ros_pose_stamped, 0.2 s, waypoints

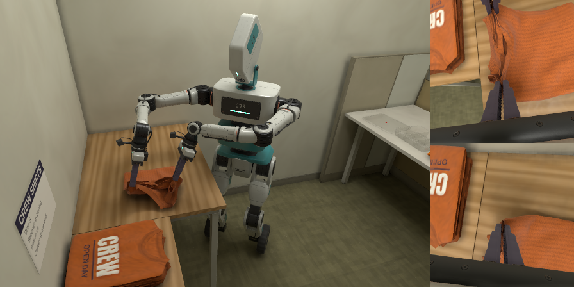R 598 -365 917, 30 -12 -95, -79 -59 -18, 6. L 481 -205 915, 36 -25 -90, -79 -59 -15, 5. Base. Camera 1445 337 1771, -80 -29 -52, -35 94 2
right_pose: {position: {x: 0.5980, y: -0.3646, z: 0.9175}, orientation: {x: -0.876, y: 0.453, z: -0.163, w: 0.016}}
right_gripper: {position: 0.0063}
left_pose: {position: {x: 0.4814, y: -0.2045, z: 0.9150}, orientation: {x: 0.864, y: -0.450, z: 0.223, w: 0.030}}
left_gripper: {position: 0.0053}
base: {forward: 0.0000, left: 0.0000, turn_left: 0.000}

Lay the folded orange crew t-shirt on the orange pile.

right_pose: {position: {x: 0.5984, y: -0.3644, z: 0.9175}, orientation: {x: -0.876, y: 0.453, z: -0.163, w: 0.016}}
right_gripper: {position: 0.0060}
left_pose: {position: {x: 0.4964, y: -0.2084, z: 0.9019}, orientation: {x: 0.867, y: -0.440, z: 0.223, w: 0.075}}
left_gripper: {position: 0.0068}
